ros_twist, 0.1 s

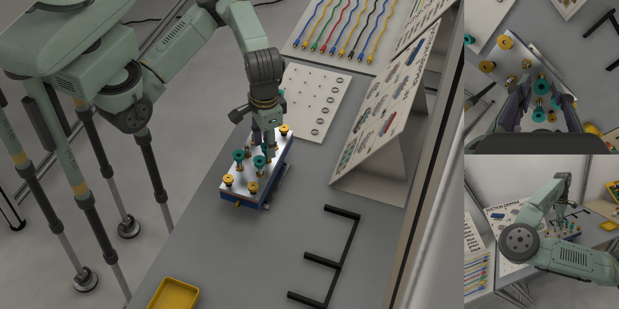R 596 75 993, 0 0 -100, 79 -62 0, 39. Base. Camera 1073 -720 2029, -39 53 -75, 85 52 -8

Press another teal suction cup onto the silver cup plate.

twist: {linear: {x: 0.000, y: 0.000, z: 0.000}, angular: {x: 0.00, y: 0.00, z: 0.00}}
gripper: {position: 0.039}
cmd_vel: {linear: {x: 0.000, y: 0.000}, angular: {z: 0.00}}
